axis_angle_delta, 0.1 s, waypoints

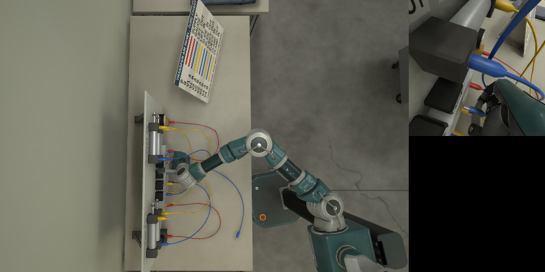R 627 -423 101, 41 19 -89, -25 -92 -31, 1, tips 18 35 106, 19 56 108, 7 45 63, -10 43 56, -20 38 54. Camera 467 -437 1320, -1 -7 -100, -98 18 0

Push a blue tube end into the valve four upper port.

position: 0.6 -0.1 0.0; rotation: -0.29 -0.26 0.92 0.6; gripper: 0.1; thumb: 0.2 2.1 -1.3; index: 0.4 -1.9 -1.3; middle: 0.0 0.0 0.1; ring: 0.0 0.0 -0.1; little: 0.1 0.0 0.0
